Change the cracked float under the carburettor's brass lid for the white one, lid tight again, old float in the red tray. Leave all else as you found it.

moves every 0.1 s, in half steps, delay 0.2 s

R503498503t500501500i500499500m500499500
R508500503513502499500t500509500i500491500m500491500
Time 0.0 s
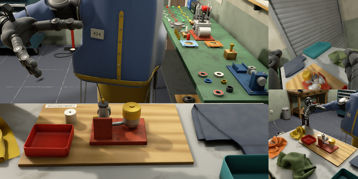C530 R451565424587507451452538421152t500408677i515590678m485590678e301617519

R517502503534504494500t500512500i500488500m500488500
R528504503554506491500t500511500i500489500m500489500
R533508504568510489500t500508499i500490499m500490499
R535508504574514489500t500507500i500489500m500489500
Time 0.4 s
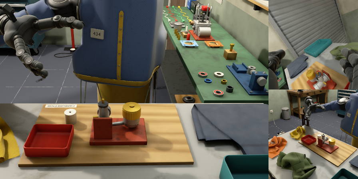C530 R453566425586512451452553430139t500418677i515580679m485580679e302615516

R535508504575520490500t500506500i500489500m500489500
R537510506575522490500t500506500i500489500m500489500
R537512506575526490500t500507500i500489500m500489500
R535512504576530491500t500508500i500489500m500489500
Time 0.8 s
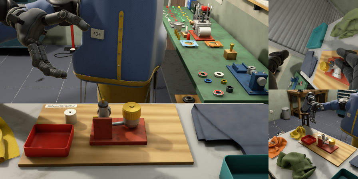C530 R460569425583530453455586476118t500427677i515567678m485567678e307605503

R535510504575534493500t500508500i500489500m500489500
R537512506572538493500t500508500i500496500m500496500
R537512506571542494500t500509500i500495500m500495500
R537514506569544496500t500509500
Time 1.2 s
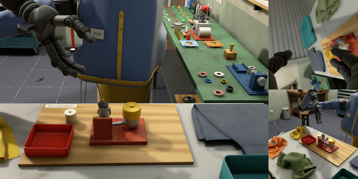C530 R467573426576549457465586536096t500436677i515554678m485554678e316592488

R538514504568550494500t500499500i500499500m500499500
R538514504566554496500t500505499i500493499m500493499
R538514504564556498500t500503500i500499500m500499500
R538516504562558500500e566424456
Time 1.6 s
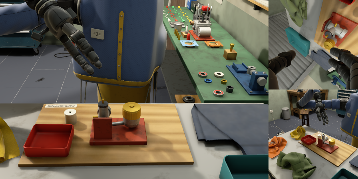C530 R475577426565566463492555583087t500442677i515552678m485552678e328578474

R541516504561564501500t500503500i500499500m500499500e558406467
R538516504557566503500i500501500m500501500e555396479
R538516504554570506500e558390484
R538516504551574506500e566392487
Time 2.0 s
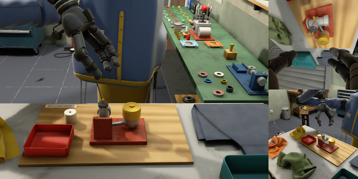C530 R483582427551581471535511593079t500447677i515549678m485549678e342561464

R540516503547576507500e572398490
R540518503544578510500e579402491
R541520504541582513500e589406493
R542520506537586514500e598410496
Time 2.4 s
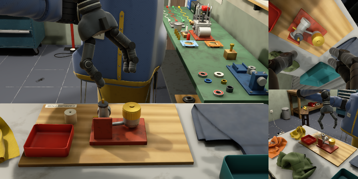C530 R490587427533592481580483558080t500448677i515550678m485550678e357537460

R544520504533588518500e607412500
R541518504527584518500e609404513
R537518503521578518500e605394531
R528512503514564517500e591410534
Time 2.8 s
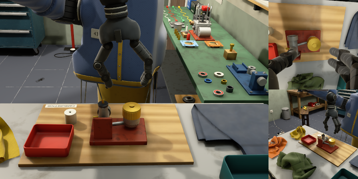C530 R499592428513599492599486492080t500448677i515550678m485550678e380516459

R523508503509546511500e569442524
R513504501503524506500e537472511
R504500501500508503500e513492501
hold
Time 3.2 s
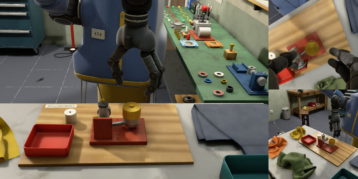C530 R504595428500600500587500450080t500448677i515550678m485550678e400497465

hold
hold
hold
hold
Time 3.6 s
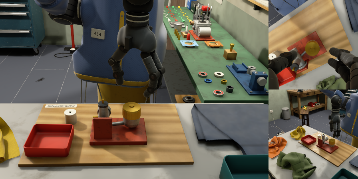C530 R504595428500600500586500449080t500448677i515550678m485550678e402495465

R504496501
hold
R503498503
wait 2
R500512500500508500500t500505500i500495500m500495500e499496504
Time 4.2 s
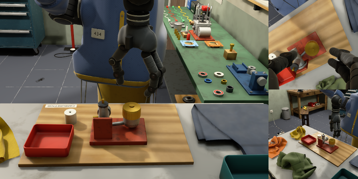C530 R504595429500600500586500449080t500448677i515550678m485550678e402495465

R496528499500518500500e501488510
R493542499500528500500t500505500i500495500m500495500e501486510
R493552499500532500500i500498500m500498500e497502500
R496550499500526500500t500508499i500494499m500494499e493522484
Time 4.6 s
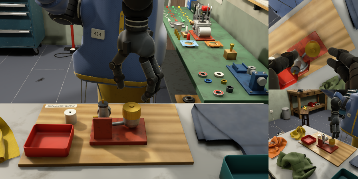C530 R503599428500600500581500441072t500452677i515546678m485546678e402494466

R497542500500516500500t500503500i500498500m500498500e491530480
R501534501t500507499i500494499m500494499e494524483
R503528503t500503500i500497500m500497500e497520486
R503518503499500499500t500511500i500488500m500488500e497514489
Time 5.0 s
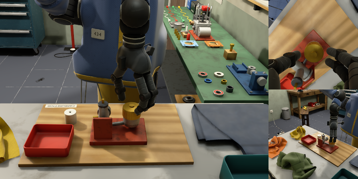C530 R502610428500600500570500428063t500457676i515543678m485543678e402496465

R501512501t500502500i500499500m500499500e496512493
R501506501500500500500t500509498i500493499m500493499e499508496
Rt500516496i500489498m500489498
Rt500521494i500484496m500484496
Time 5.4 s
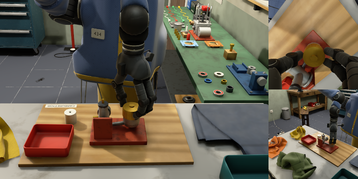C530 R502614428500600500570500428051t500463676i515537678m485537678e401499463

hold
R501498501500498500500t500522493i500483496m500483496
R503498500500486500500
R503498500500470500500
R503498500500448500500
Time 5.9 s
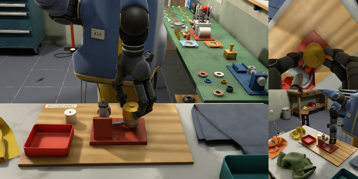C530 R502615428500600500570500429046t500466676i515535677m485535677e401499463

R503498500500426500500e511478514
R503498500500412500500
R503498500499404501500e516472518
R503498500500402500500
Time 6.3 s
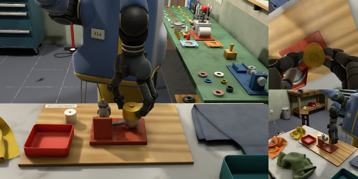C530 R502615428500600500591500459046t500466676i515534677m485534677e403496465

R504498499500404500500e517470520
R504498499500402500500
R504498499500402500500e520470523
R504498499500402500500
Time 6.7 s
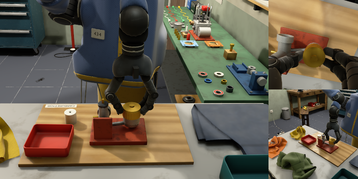C530 R502615427500600500595500531046t500466676i515534677m485534677e406490469

R506498500499402499500
R506498500499402499500e521472524
R506498500500402500500
R507498501499400501500
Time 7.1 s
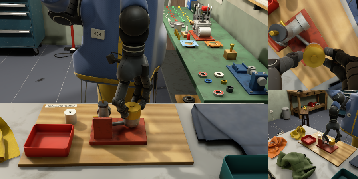C530 R502614427500600500548500588046t500466676i515534677m485534677e410483474

R506498503499398499500e527470527
R506498503499398499500
R506498503500400500500
R506496503500398500500e533476530
